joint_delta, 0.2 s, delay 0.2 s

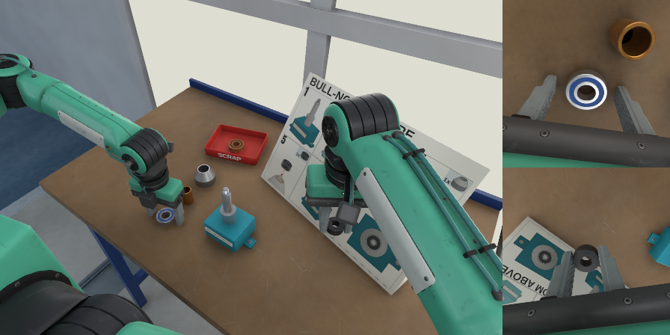R joints -25 95 42 124 102 -101 -160, 407 -444 1014, 0 -1 -100, -31 95 -1, 29. L joints 90 12 -101 111 -94 80 -81, 429 -53 834, 0 0 -100, 0 -100 0, 71. Torso joints 553. Base. Camera 47 -446 1480, 66 28 -70, 37 -93 -2

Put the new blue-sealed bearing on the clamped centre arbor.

R500500500500500500500490 L501500500501499500501454 B500500500
